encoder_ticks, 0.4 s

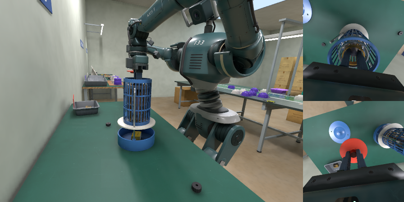R joints 109 47 -84 120 -69 100 -104, 352 -161 306, 0 0 -100, 0 100 0, 18. L joints 120 26 -113 109 113 -74 74, 400 73 232, 0 1 -100, 1 100 1, 20. Torso joints 404. Base. Camera 552 623 320, -35 -91 -24, -94 35 4
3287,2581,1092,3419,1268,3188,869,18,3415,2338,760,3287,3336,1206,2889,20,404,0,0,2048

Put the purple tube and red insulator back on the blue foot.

3287,2582,1092,3420,1268,3188,870,0,3371,2327,717,3298,3286,1266,2905,35,404,0,0,2048
